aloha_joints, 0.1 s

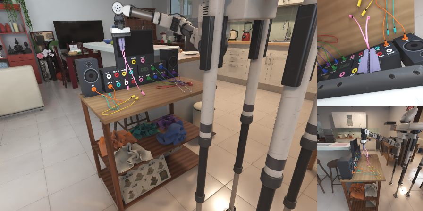R joints 21 105 -77 79 98 -104 68, 790 192 1113, 8 -1 -100, 14 99 0, 3. Torso joints 653. Base. Camera -313 671 1209, 77 -51 -39, -57 -82 -5
[0.363, 1.828, -1.342, 1.371, 1.711, -1.810, 1.192, 0.03, 0.653, 0.000, 0.000, 0.000]

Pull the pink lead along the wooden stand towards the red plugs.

[0.333, 1.871, -1.327, 1.306, 1.730, -1.856, 1.338, 0.03, 0.653, 0.000, 0.000, 0.000]
